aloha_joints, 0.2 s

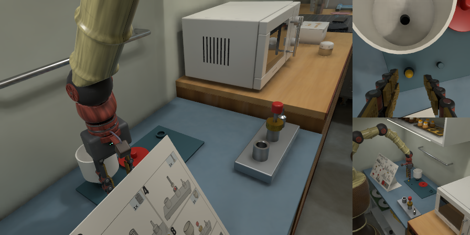R joints 17 36 33 73 -1 38 11, 649 -197 76, 0 -2 -100, -47 -88 2, 44. Torso joints 254. Base. Camera 339 136 524, 34 -78 -53, -93 -35 -8
[0.305, 0.628, 0.578, 1.269, -0.024, 0.659, 0.200, 0.33, 0.254, 0.000, 0.000, 0.000]

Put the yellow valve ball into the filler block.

[0.299, 0.649, 0.586, 1.259, -0.014, 0.637, 0.197, 0.33, 0.254, 0.000, 0.000, 0.000]
